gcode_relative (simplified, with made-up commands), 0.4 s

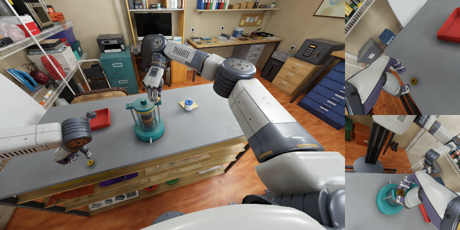R 583 -67 229, 0 1 -100, -78 62 1, 17, tips 17 31 124, 24 63 125, 5 62 125, -10 43 56, -22 42 51. L 448 302 87, 0 0 -100, -26 -97 0, 40, tips 15 -19 124, 23 -74 125, 6 -75 125, -10 -40 66, -21 -39 60. Base. Camera 128 -20 567, 68 -18 -71, -26 -97 0

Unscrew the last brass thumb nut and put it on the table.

T1 G91 G1 X0.6 Y0.4 Z-0.1 A0.1 B-0.1 C17.1 S1.6
T2 G91 G1 X0.0 Y0.0 Z0.0 A0.0 B0.0 C0.0 S40.8
